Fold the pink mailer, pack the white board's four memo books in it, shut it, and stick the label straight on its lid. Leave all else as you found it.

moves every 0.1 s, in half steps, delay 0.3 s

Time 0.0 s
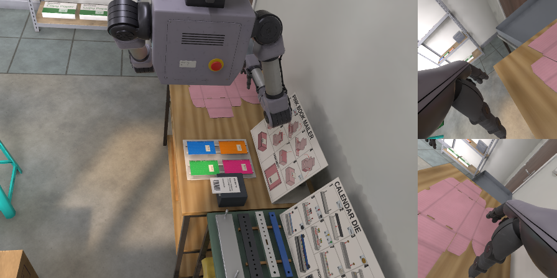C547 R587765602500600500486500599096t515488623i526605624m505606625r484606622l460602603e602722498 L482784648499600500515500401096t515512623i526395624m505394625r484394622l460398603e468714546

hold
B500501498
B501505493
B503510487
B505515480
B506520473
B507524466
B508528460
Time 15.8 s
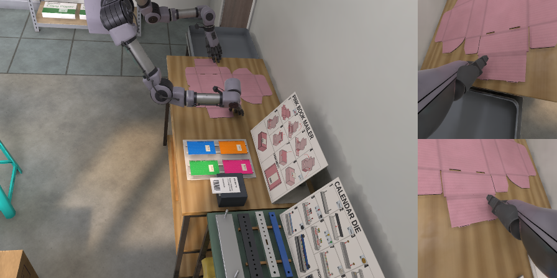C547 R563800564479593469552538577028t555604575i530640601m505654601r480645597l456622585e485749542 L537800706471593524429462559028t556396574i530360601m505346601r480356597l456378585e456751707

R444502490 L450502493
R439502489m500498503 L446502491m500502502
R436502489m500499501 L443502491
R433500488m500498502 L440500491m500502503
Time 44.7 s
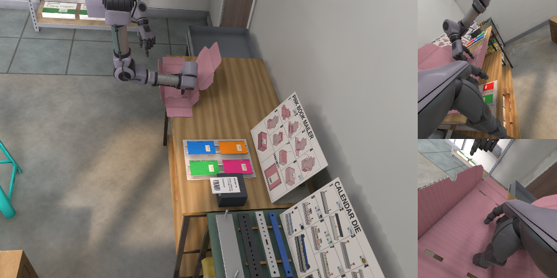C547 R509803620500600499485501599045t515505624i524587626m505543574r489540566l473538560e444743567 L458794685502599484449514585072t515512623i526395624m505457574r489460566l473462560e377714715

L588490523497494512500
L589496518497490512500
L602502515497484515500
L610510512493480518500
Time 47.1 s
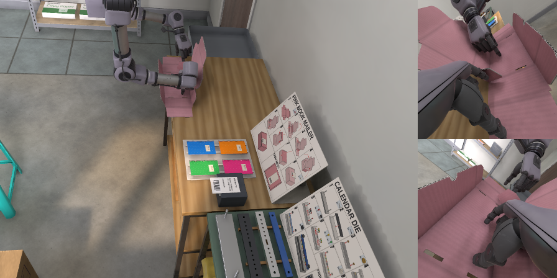C547 R509803620500600499485501599046t515505624i524587625m505543574r489540566l473538560e444743567 L505796672515599494459511591071t515512623i526397625m505457574r489460566l473462560e413740693

L520510460517498479500i500501500
L523510470517498482500i500503501
L514510482515496486500i500505502
L502504496507496492500
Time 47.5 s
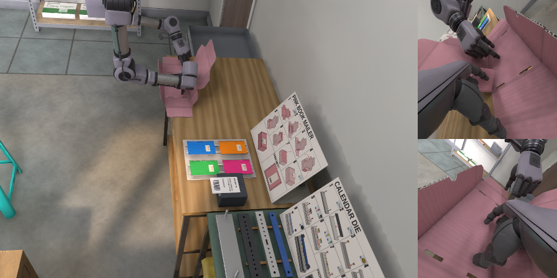C547 R509803620500600499485501599045t515505624i524587626m505543574r489540566l473538560e444743567 L508797663532595504463508593070t515513623i526399625m505457574r489460566l473462560e410741685

L486496511495500504500i500503501
L477490525485504514500
L473486541478504524500
L477486558474504532500
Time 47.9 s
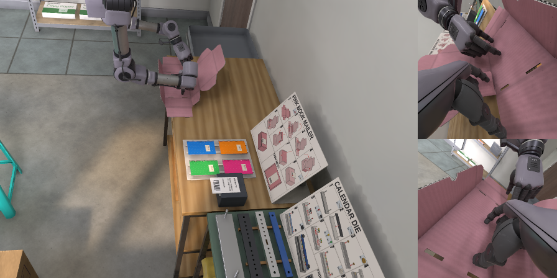C547 R509803619500600499485501599046t515505624i524588626m505543574r489540566l473538560e444743567 L511798661538592510462505592068t515513623i525403626m505457574r489460566l473462560e408742678

L484492585474502542500i501495499
L480494599480500540500i501492498
L455488592490498523500i501492498
L423488574499498508500
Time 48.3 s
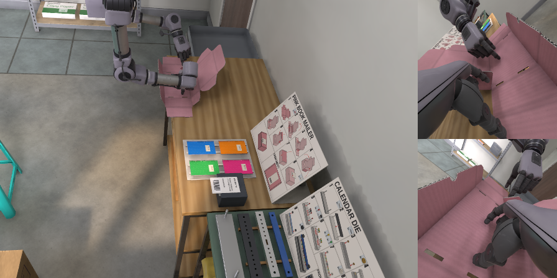C547 R509803620500600500485500599045t515505624i524587626m505543574r489540566l473538560e444743567 L505796673515599492462513592068t515513623i525403626m505457574r489460566l473462560e415739695

L396490549505500504500
L387492523507500502500
L382498500505498504500
L389500484504494502500
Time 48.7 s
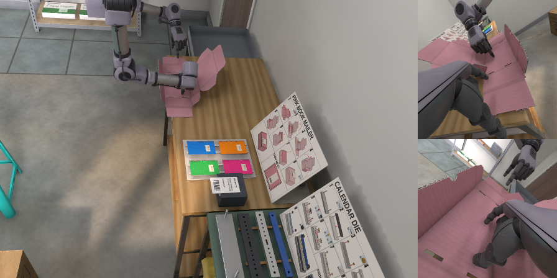C547 R509803620500600500485500599045t515505624i524587626m505543574r489540566l473538560e444743567 L491793688505599489460512591072t515513623i526395624m505457574r489460566l473462560e405731710

L405502477504492502500
L431508475502494503500
L467524467504496502500
Ri500504500 L494536462504496502500
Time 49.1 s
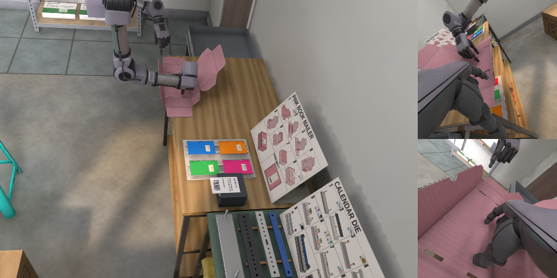C547 R509803620500600500485500599045t515505624i524587626m505543574r489540566l473538560e444743567 L468792686504600493456507590072t515513623i526395624m505457574r489460566l473462560e385719716

L501538459502498503500
L507528470502500503500
L523510485
L539494498500500500500
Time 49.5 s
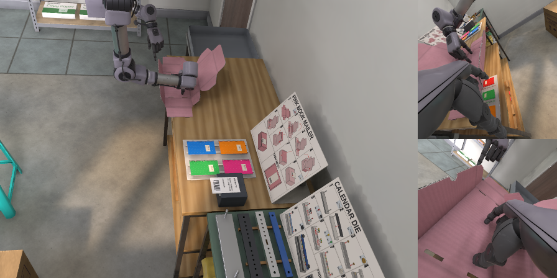C547 R509803619500600499485501599046t515505624i524588626m505543574r489540566l473538560e444743567 L464799679502600496454504589072t515513623i526395624m505457574r489460566l473462560e382723707

L554488504499500498500
L557488499496502498500
L555492483493506498500
L552496466493510498500
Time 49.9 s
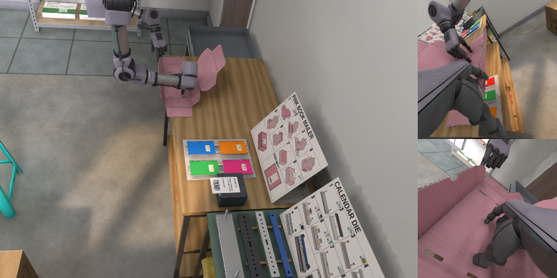C547 R509803620500600499485501599045t515505624i524587626m505543574r489540566l473538560e444743567 L472799677502600496454504589072t515513623i526395625m505457574r489460566l473462560e388729703

L546498452495512496500
L530500447497514500500
L509502446501512502500i500497499
L491504449507510502500
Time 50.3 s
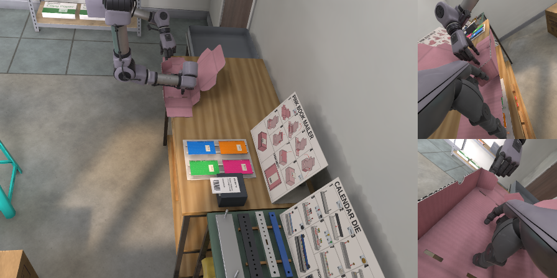C547 R509803620500600499485501599045t515505624i524587626m505543574r489540566l473538560e444743567 L484798670504600492460509591071t515513623i526397625m505457574r489460566l473462560e399736696

L478506454508510504500
L476506465508508504500i500497499
L480506480507506502500
L489502496i500498499
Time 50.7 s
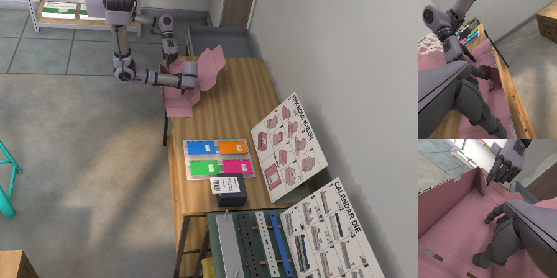C547 R509803620500600499485501599045t515505624i524587626m505543574r489540566l473538560e444743567 L485799660502600494467506594072t515513623i526396625m505457574r489460566l473462560e402739688

L504496512497498500500i500499499
L515492529492492499500
L516490543489488496500i500501500
Ri500502500 L505490559488486494500i500503501
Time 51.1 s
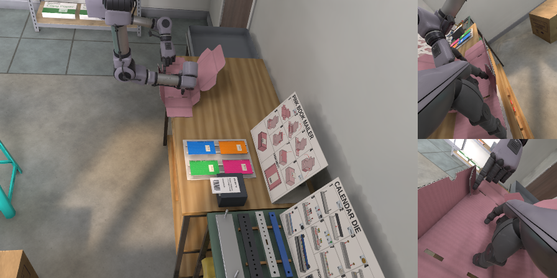C547 R509803620500600499485501599046t515505624i524588625m505543574r489540566l473538560e444743567 L483799657501600497470503595073t515513623i526393624m505457574r489460566l473462560e401739684

L490492576489484496500i500504501
L481496575493484498500i500501501
Ri500502501 L486500541
R491520494 L493502510i500499500
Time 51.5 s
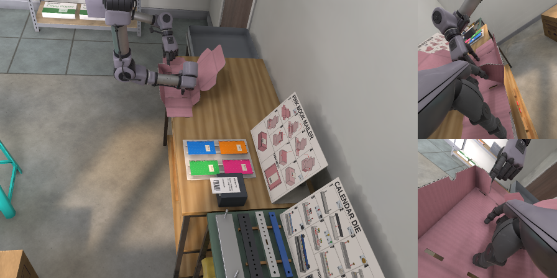C547 R509803620500600499485501599046t515505624i524588625m505543574r489540566l473538560e444743567 L485797669505599489460512591071t515513623i526396624m505457574r489460566l473462560e399736696

hold
L497500500500500500500
hold
hold
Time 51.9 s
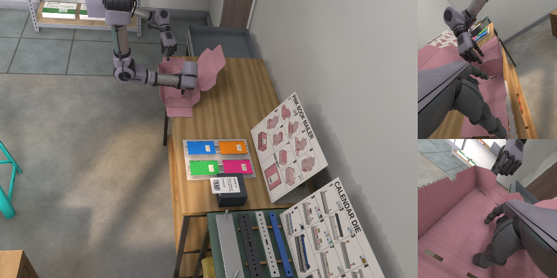C547 R509803620500600499485501599046t515505624i524588626m505543574r489540566l473538560e444743567 L483797674506599488457514589072t515513623i526395625m505457574r489460566l473462560e397733701

L490492513494494505500
L476478534481484512500
L464474545473474518500
L460478543471468522500
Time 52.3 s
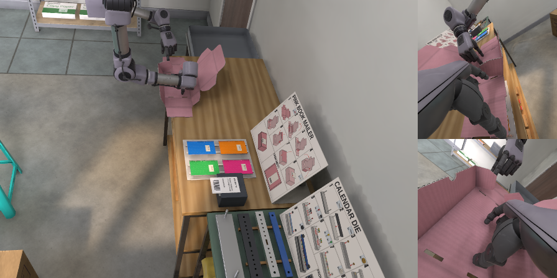C547 R509803619500600499485501599046t515505624i524588626m505543574r489540566l473538560e444743567 L483796675505599486455515588072t515513623i526395624m505457574r489460566l473462560e397732702

L458486534468464527500
L458496527466462528500
L459502519468462527500
L464506510473466521500
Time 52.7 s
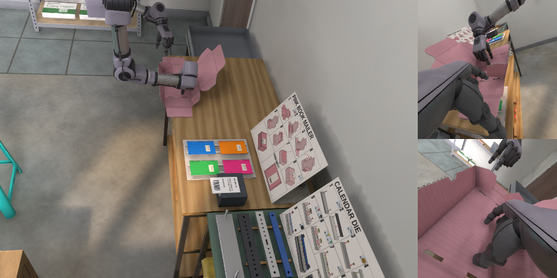C547 R509803620500600499485501599045t515505624i524587626m505543574r489540566l473538560e444743567 L475790683495593464434524571072t515513623i526395624m505457574r489460566l473462560e390725711

L470510503473466518500
L469512499470464520500
L466514496465460520500
L467516493462456516500
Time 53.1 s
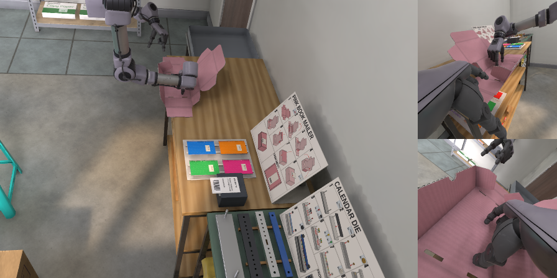C547 R509803620500600499485501599045t515505624i524587626m505543574r489540566l473538560e444743567 L468791685493581442414524545072t515513623i526395624m505457574r489460566l473462560e384722711

L469516489461454512500
L471518485462456509500
L473518485462460506500
L477518487465464504500
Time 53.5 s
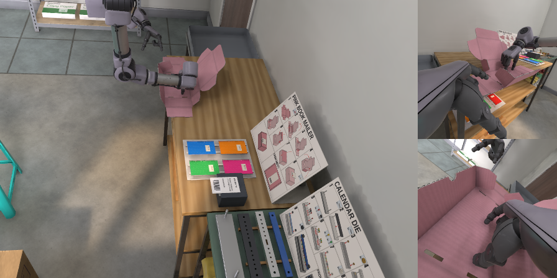C547 R509803620500600499485501599045t515505624i524587626m505543574r489540566l473538560e444743567 L462793683503564424403521513072t515513623i526395624m505457574r489460566l473462560e379722705

L481516489471472502500
L486516491478480501500
L489518496481486502500
L486524498482492503500
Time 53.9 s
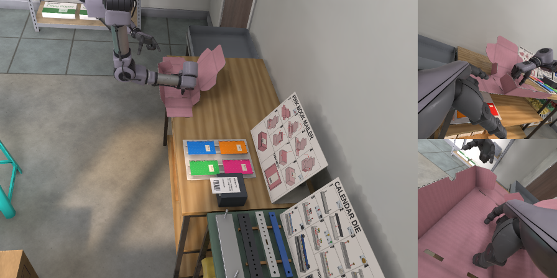C547 R509803620500600499485501599046t515505624i524587626m505543574r489540566l473538560e444743567 L458796679525542413403516479072t515513623i526395624m505457574r489460566l473462560e375725693

L486532498485496507500
L489538499486498508500
L497546500486498511500
L507558500482496516500
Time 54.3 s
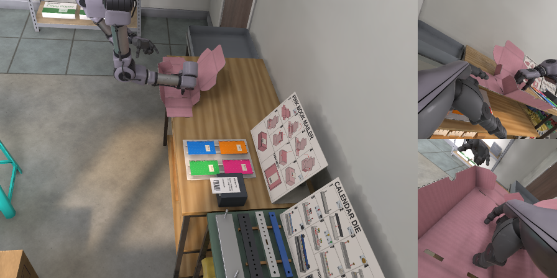C547 R509803620500600499485501599045t515505624i524587626m505543574r489540566l473538560e444743567 L456801678533529410406509468072t515513623i526395624m505457574r489460566l473462560e379730686

L521550501487496515500
L534526504
Ri500502500 L538510506500500503500
L533504507
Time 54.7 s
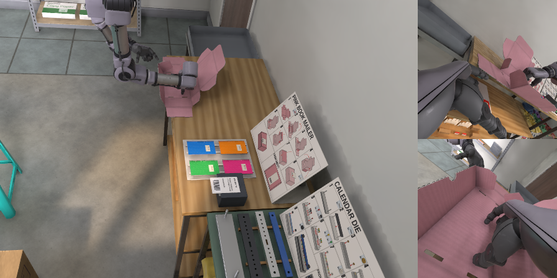C547 R509803620500600499485501599046t515505624i524588626m505543574r489540566l473538560e444743567 L458811677534521408406496465072t515513623i526395624m505457574r489460566l473462560e391736684

L522496506
L510486507504500499500
L498476507506502498500
L496468508508502494500
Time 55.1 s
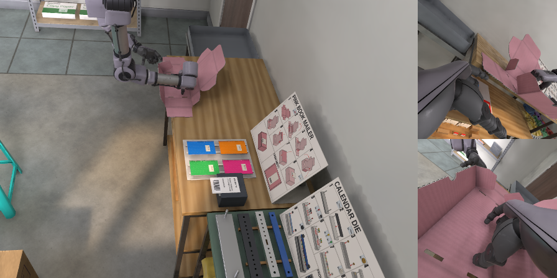C547 R509803620500600499485501599046t515505624i524588625m505543574r489540566l473538560e444743567 L466812679533520408406495465072t515513623i526395624m505457574r489460566l473462560e397738685

L506464511515506483500
L522464516525512473500
L528468517530516467500
L521474511529520465500
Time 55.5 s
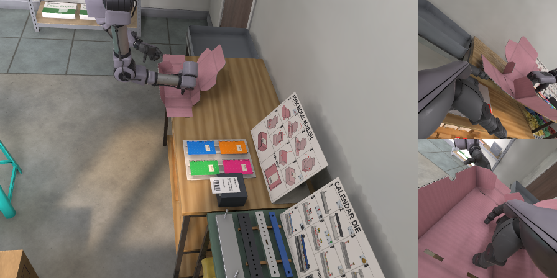C547 R509803620500600499485501599046t515505624i524588625m505543574r489540566l473538560e444743567 L467806680532525409406503467072t515513623i526395625m505457574r489460566l473462560e390735687

Ri500502501 L514476509529524465500
L515476506532526466500
L514476502530528467500i500498499
L514476499527528469500
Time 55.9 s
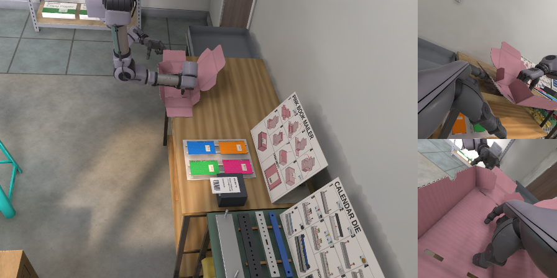C547 R509803620500600499485501599046t515505624i524587625m505543574r489540566l473538560e444743567 L472800683527538412407533486071t515513623i526396625m505457574r489460566l473462560e394735692

L518474497527530472500
L521472494528530474500i500499499
L523472490528532474500i500501500
L522474486525534473500i500502501
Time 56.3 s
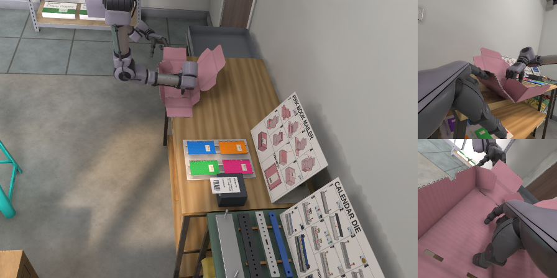C547 R509803620500600499485501599045t515505624i524587626m505543574r489540566l473538560e444743567 L475796683519552417417554515072t515513623i526396624m505457574r489460566l473462560e398735697

L525474481523532475500i500505502
L522478476519528478500i500505501
L522478463519526478500i500504501
L523478445521524481500i500502501
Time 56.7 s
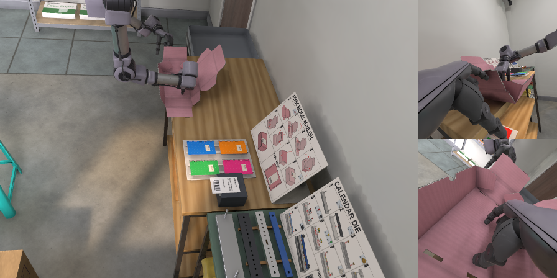C547 R509803620500600499485501599045t515505624i524587626m505543574r489540566l473538560e444743567 L481790680512565425436563545070t515513623i525399625m505457574r489460566l473462560e402735701

L522480440519518485500i500502501
Ri500503500 L517486449514514489500
L505496481505506496500
L490506520494494505500i500499499
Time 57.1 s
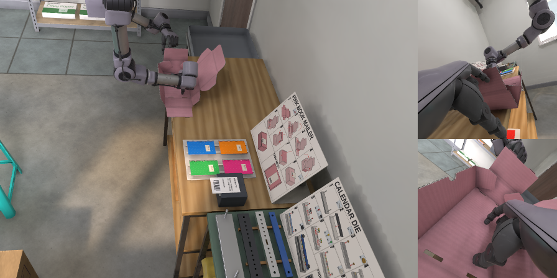C547 R509803620500600499485501599045t515505624i524587626m505543574r489540566l473538560e444743567 L486786670509575434455562564067t515513623i525404627m505457574r489460566l473462560e405736698

L476516551484486512500
L467524566478478517500i500498499
L467526558476474521500i500500501
L468524537480476523500i500501501
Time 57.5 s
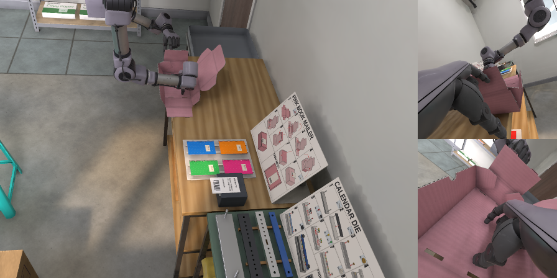C547 R509803620500600499485501599045t515505624i524587625m505543574r489540566l473538560e444743567 L486786672509573432452563561067t515513623i525405626m505457574r489460566l473462560e405736699

L467526523481474525500i500498500
L461528515479468529500i501492498
L457528510475464529500i501491498
L458528504472466526500i501494498
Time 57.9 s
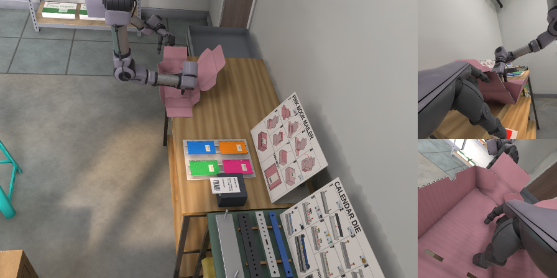C547 R509803620500600499485501599046t515505624i524587625m505543574r489540566l473538560e444743567 L479791681512562423432562539067t515513623i525405627m505457574r489460566l473462560e402735700

L460524503475470524500
L464516502482478519500
L468506501490488513500
L471500502496494511500
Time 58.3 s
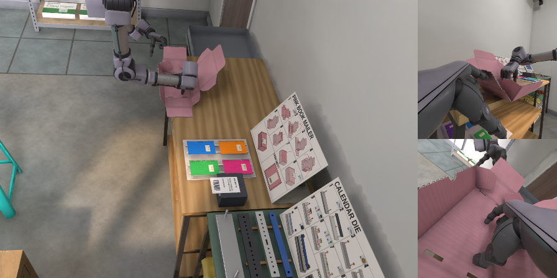C547 R509803620500600499485501599046t515505624i524587625m505543574r489540566l473538560e444743567 L472796682520551416416552512071t515513623i526398625m505457574r489460566l473462560e396734697

Ri500502501 L471494505502500509500
L469492506506504508500
L466492506510506507500
L466490508514508505500
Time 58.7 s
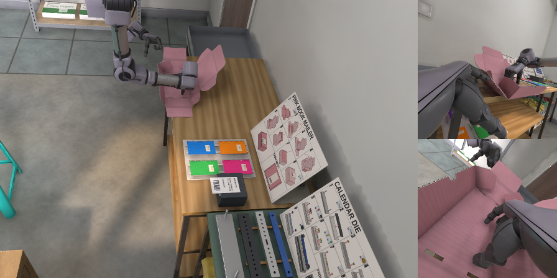C547 R509803620500600499485501599046t515505624i524588625m505543574r489540566l473538560e444743567 L466797682522547415410544501070t515513623i525400626m505457574r489460566l473462560e389733695

L466484511520514503500
Ri500502500 L467478513526520501500
L471474515532526496500
L474468515537534489500
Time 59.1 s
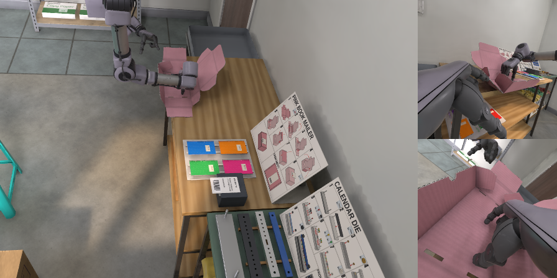C547 R509803620500600499485501599046t515505624i524588626m505543574r489540566l473538560e444743567 L458794684513557419409539513070t515513623i525400626m505457574r489460566l473462560e380726700

L481474512530528490500
L490488507514514495500
hold
hold
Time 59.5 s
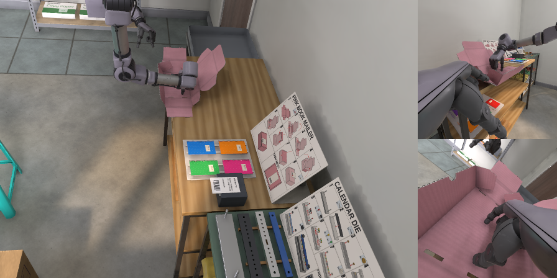C547 R509803620500600499485501599045t515505624i524587626m505543574r489540566l473538560e444743567 L453789688502575434417537541070t515513623i525400626m505457574r489460566l473462560e375715711

R489516496 L500494497504502499500t499499500i500497499
R488494494492502499500 L526460475522518496500t500496501i500499499
R487468493493506500500 L552424450540536490500t500492502i500505501m500500499l500500499
R491442494496506498500i500499500 L565418437543544484500t500495501i500498499m500500499
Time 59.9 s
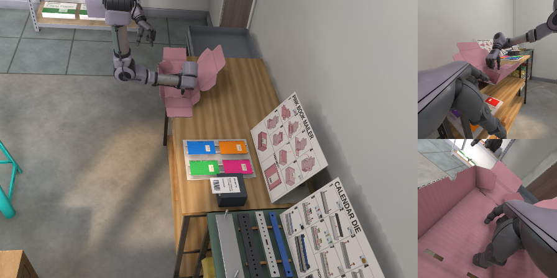C547 R509803620500600499485501599046t515505624i524588626m505543574r489540566l473538560e444743567 L453789687501577436418537543069t515512623i525400626m505457574r489460566l473462560e375714712

R490430487499506498500t499498500i500501500 L570426434541544481500t500495501i500498499m500499500
R483422468503506500500i500501500 L568448431537540482500t500496500m500500501
R478418454507506502500t500497500i500502500 L563468434532536486500t500495500i500499498l500500501
R481434452510504503500t500497500i500502500 L557486446524528492500i500501498
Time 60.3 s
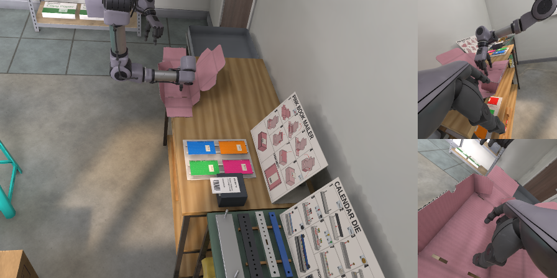C547 R506793618501600497490503599047t515505624i524589626m505543574r489540566l473538560e438743567 L465773676494593463439526575060t515505624i525405627m505456574r489460566l473462559e381712721

R484454459510504503500t500497500i500502500 L547496459516520495500t500494501i500501500m500500499r500500499l500500499
R483470465507504502500t500497500i500503500 L542502463513518497500t499500500i500497499r500500501l500500499
R478482461506504501500 L547506459515520496500t500498499i500500499r500500501l500500501
R470496437506508501500t500495500i500505500 L560512444519524495500t500499499i500505499l500500501
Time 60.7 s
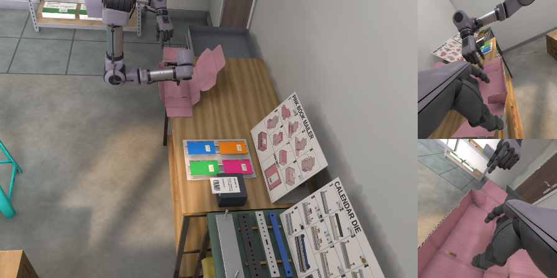C547 R502778608500600503493497600051t515501624i525592626m505543574r489540566l473538560e435743555 L478769665496598483459514590053t515500625i525406626m505456574r489460566l473462559e395729709

R457508414506510501500t500497500i500502500 L571518431522526496500t500497500i500504500m500500501
R446516390506514501500t500495500i500504500 L567522426519524495500t500497500i500505500r500500499
R444522384503514500500t500497500 L551530436515516496500t500493500i500506500m500500499l500500499
R447526397503514500500t500495499i500505499 L533556447509508498500t500484500i499514500m500500497r500500497l500500498
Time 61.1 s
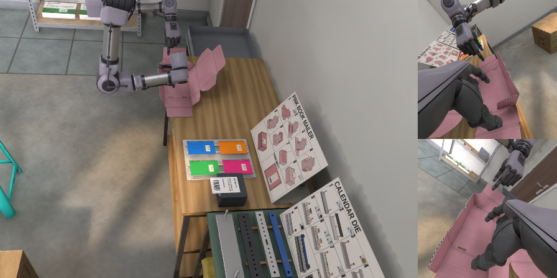C547 R495776596500600507499493600059t515497624i525596626m505543574r489540566l473538560e428739535 L490772654497600498475502597050t515497624i525409626m505456574r489460567l473463560e413742684

R456528416503514500500t500498500i500502500 L519580455t500501500i500501500m500501500r500500501l500499500
R468530439500512500500t500496499i500504499 L510594467t500505500m500500501r500500501l500500501
R478528459500510500500t501500500i500500501 L505596476
R484530472500508500500t500497499i500502499 L503580490
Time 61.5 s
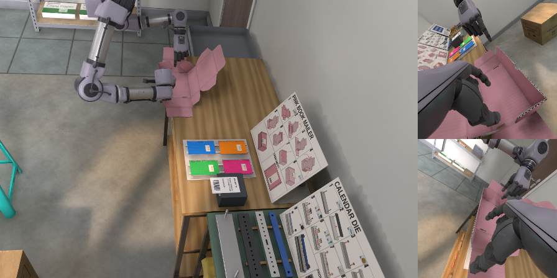C547 R484781573501600509510491599066t515491624i526601626m505543574r489540566l473538560e419721505 L499784642498600504483495598034t515487625i524419626m505457573r489460565l473462559e421744665

R486530475497508500500t500499500i500502500 L499560498
R491532482497508500500t500497499i500503499 L500544503
R493530488497506500500 L500530503
R498520494 L500520503
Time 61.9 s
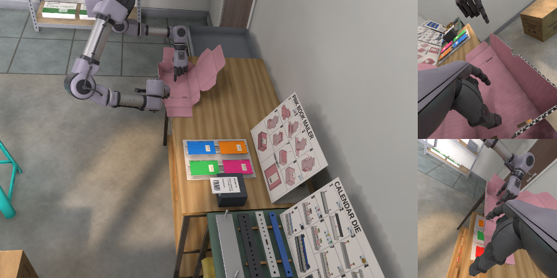C547 R481787566501600508517492598070t515489623i526604625m505543574r489540566l473538560e415715500 L500801639498600504483495598044t515494624i524413626m505456574r489460566l473462560e422744662

hold
Li500498501
R499498498
R498504501
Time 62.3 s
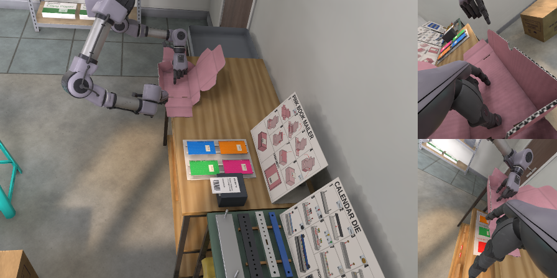C547 R480792564501600507519493598070t515487623i525601626m505543574r489540566l473538560e414715502 L500803638499600502484498599044t515494624i524414625m505456574r489460566l473462560e422743663

R496526521498502501500 Li500497501
R493546540494502502500
R493542540 Li501495500
R499526528497502500500 Li500495500
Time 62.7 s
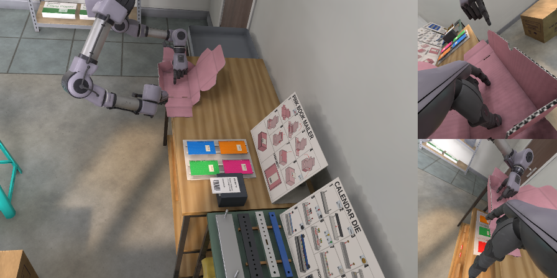C547 R480793565501600507519493598070t515487623i525601626m505543574r489540566l473538560e413716502 L500803638499600501484499599044t515494624i524415625m505456574r489460566l473462560e422744663

R517508515
R536494510
R551488511503500500500
R558486513
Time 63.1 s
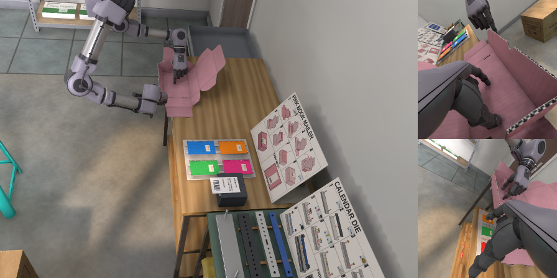C547 R480801573501600504521496598070t515487623i525601626m505543574r489540566l473538560e411725516 L500803639499600501484499599044t515494624i524414625m505456574r489460566l473462560e422744663

R556488527504496499500i500505498
R547492542506490498500 Li500495501
R534494554507486500500i501508497
R523496560507486500500i501509497
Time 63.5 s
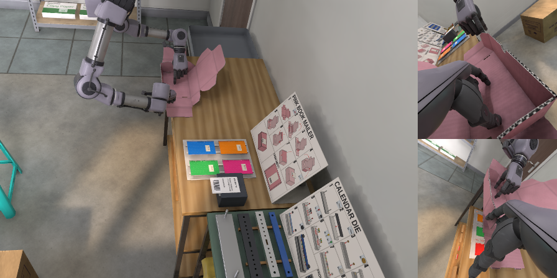C547 R490799576501600505520495598070t515487623i525600626m505543574r489540566l473538560e417729518 L500803638499600501484499599044t515494624i524414625m505456574r489460566l473462560e422744663

R505500556502488499500i501510497 Li501494500
R486504551494488499500i501509497
R472506539490490500500
R472506529491492502500 Li501494499
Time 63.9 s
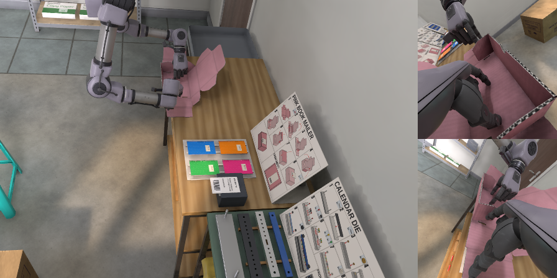C547 R497798588501599510511490599071t515487623i526604625m505543574r489540566l473538560e425737530 L500803639499600501484499599044t515494624i524414626m505456574r489460566l473462560e422744663

R477506515493494500500i500501500
R486504505496496501500i500499500
R504498492500500500500
R521492479506506501500i500498501
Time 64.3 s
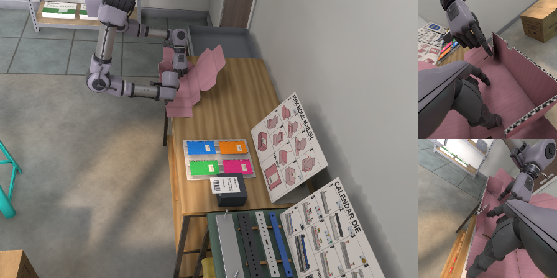C547 R491799596500600504504496600074t515487623i526609623m505543574r489540566l473538560e422739541 L500803639499600501484499599045t515494624i524413625m505456574r489460566l473462560e422744663

R528488464510510500500i500498501
R525488451513514500500i500497501 Li500495501
R515490431512516499500
R510494414509518498500
